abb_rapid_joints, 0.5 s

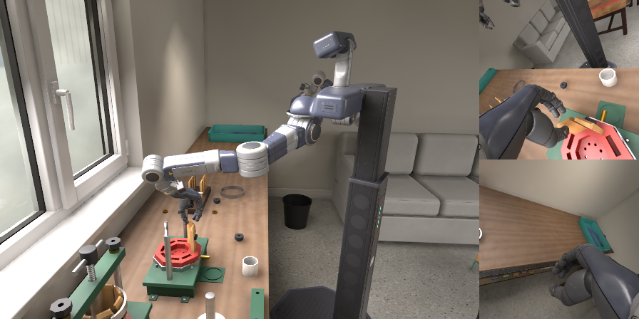R joints 85 82 -49 114 78 -100 30, 397 -376 404, 0 0 -100, 99 -17 0, 16, tips 15 31 124, 23 63 126, 6 62 126, -10 40 66, -22 39 59. L joints 82 82 -92 42 111 -112 -136, 309 570 194, -2 -2 -100, 17 99 -2, 22, tips 15 -28 124, 24 -65 126, 6 -65 125, -10 -40 65, -22 -40 57. Torso joints 613. Base. Camera -405 1281 735, 56 -77 -31, -81 -59 1
T_ROB_R: MoveAbsJ [84.9,82.3,-48.9,114.1,77.7,-99.6,29.8], vmax, fine, tool0;
T_ROB_R: g_MoveTo 16.2;
T_ROB_R: Set_thumb [15.3,31.4,124.1];
T_ROB_R: Set_index [23.3,62.7,125.8];
T_ROB_R: Set_middle [6.4,62.4,125.7];
T_ROB_R: Set_ring [-9.8,40.0,66.1];
T_ROB_R: Set_little [-21.5,39.3,59.2];
T_ROB_L: MoveAbsJ [82.1,82.3,-91.6,42.1,111.2,-112.2,-135.5], vmax, fine, tool0;
T_ROB_L: g_MoveTo 21.8;
T_ROB_L: Set_thumb [14.6,-28.3,124.5];
T_ROB_L: Set_index [23.8,-65.3,125.6];
T_ROB_L: Set_middle [6.5,-64.8,125.2];
T_ROB_L: Set_ring [-9.7,-40.4,64.5];
T_ROB_L: Set_little [-21.6,-39.5,57.1];
Set_torso [612.7];
Set_base [0.0,0.0,0.0];

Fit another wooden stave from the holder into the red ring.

T_ROB_R: MoveAbsJ [84.8,82.5,-48.9,113.9,77.8,-99.7,29.8], vmax, fine, tool0;
T_ROB_R: g_MoveTo 15.7;
T_ROB_R: Set_thumb [15.4,31.8,124.1];
T_ROB_R: Set_index [23.8,62.1,125.3];
T_ROB_R: Set_ring [-9.8,40.1,66.3];
T_ROB_R: Set_little [-20.9,39.0,59.5];
T_ROB_L: MoveAbsJ [88.1,89.1,-84.2,55.3,122.0,-108.2,-106.7], vmax, fine, tool0;
T_ROB_L: g_MoveTo 22.5;
T_ROB_L: Set_thumb [14.7,-27.7,124.7];
T_ROB_L: Set_index [23.8,-65.7,125.7];
T_ROB_L: Set_middle [6.4,-65.0,125.0];
T_ROB_L: Set_ring [-9.7,-40.4,66.5];
T_ROB_L: Set_little [-21.6,-39.5,59.1];
Set_torso [611.8];
Set_base [0.1,0.0,0.0];
